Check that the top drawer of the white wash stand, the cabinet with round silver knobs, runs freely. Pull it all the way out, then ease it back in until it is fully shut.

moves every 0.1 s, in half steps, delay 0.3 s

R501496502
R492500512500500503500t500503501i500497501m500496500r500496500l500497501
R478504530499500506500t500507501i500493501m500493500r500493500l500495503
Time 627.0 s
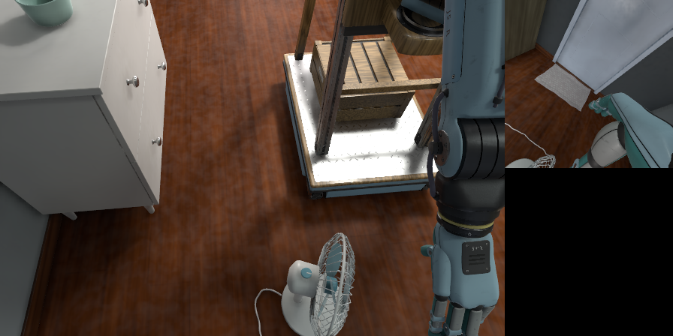C558 R571625281500600500510500400096t515488623i521606624m504606625r487607622l472604602e565520387

R456510553498500510500t500510501i500490501m500490500r500490500l500493504
R439514574498500514500t500511500i500490500m500490500r500490500
R426518590498500517500t500510500i500490500m500489500r500490500l501494503
R418522599499500518500t500510500i500490500m500489500r500490500l501493503
R415522602498500520500t500506500i500496500m500494500r500495500l500491503
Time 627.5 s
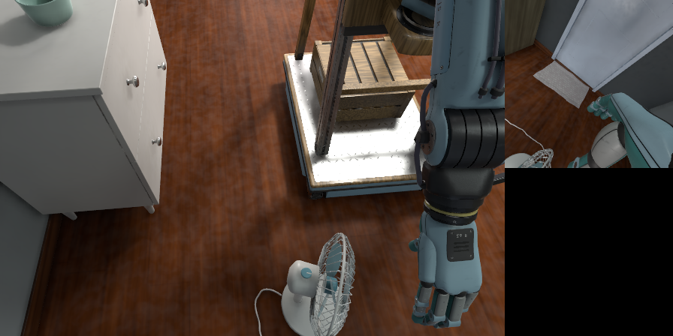C558 R566627287496600499510500400085t515497624i521596626m504597625r488597622l472598606e565519390

R414524604498500520500t500506500i500496500m500495500r500495500l500495501
R414522604498500520500t500505500m500499500r500496500l500495500
R414524604499500521500t501519498i500490499m500495499r500496500
R414524604499500521500t500501500i500498500m500498500r500498500
R414524604498500520500t500507500i500495500m500496500
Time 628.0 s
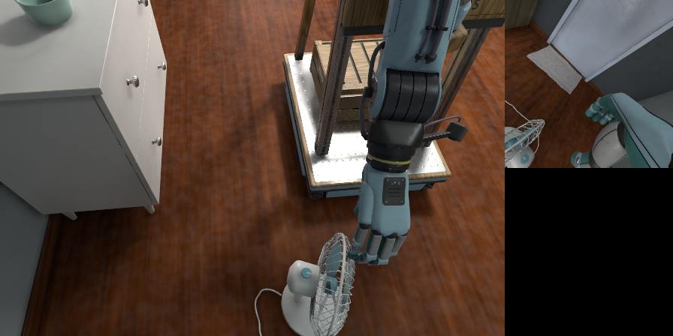C558 R547632308482598498510500400061t515509624i521585626m504585625r488586622l473587609e563513401

R413524603498500520500t499492500i500503500m500500501
R413524603498500520500t500495500
R414524604499500521500t500494500m500501500
R413524606499500521500
R414524604498500520500
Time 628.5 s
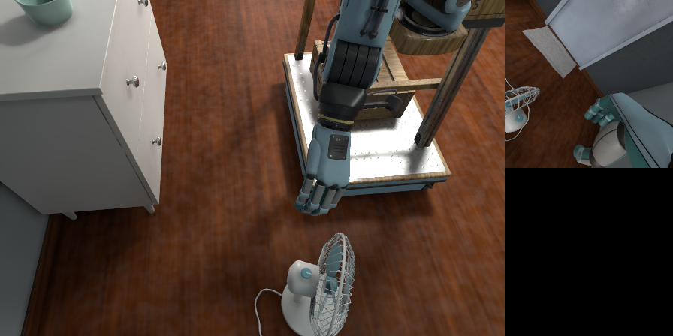C558 R527638330467594496510499400051t515516624i521581625m504582626r488583622l473585609e561510410

R413524603499500518500
R413524603499500518500
R413524603499500521500
R414526604498500520500
R414526604498502520500
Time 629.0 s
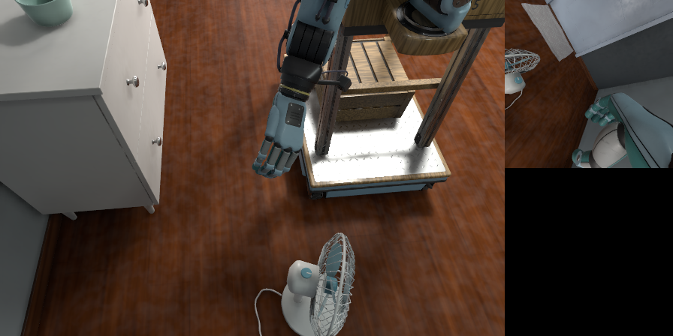C558 R507643353453588495510500401056t515512624i521582625m504582625r488583622l473585609e555512416

R413524603498502520500
R413524603499500521500e444534545
R412526604499500521500
R413526606496500521500
R413526603496500521500
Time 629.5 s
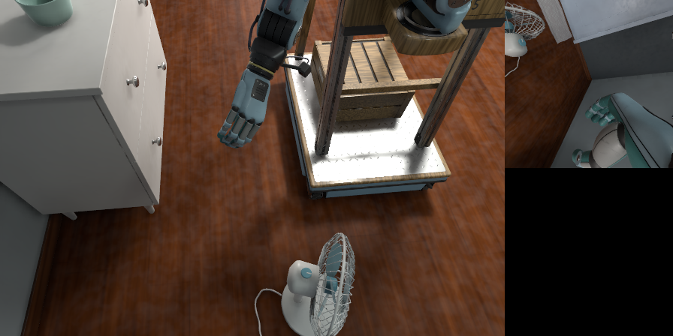C558 R487649376441580494510500400056t515512624i521582625m504582625r488583622l473585609e545517423

R413524603498500520500
R413526603499500521500
R414526604498500520500
R414526604498500520500e451556560
R413524606498502520500e453560556
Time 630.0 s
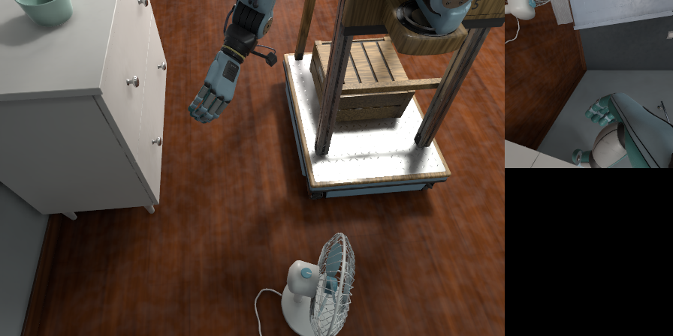C558 R467655398429570493510500401056t515512624i521582625m504582625r488583622l473585609e532526434

R412526604499502521500e453564535
R413526603499500521500e454568529
R417526597498500520500e454572516
R423522592498500520500e458570515
R436518577498500517500
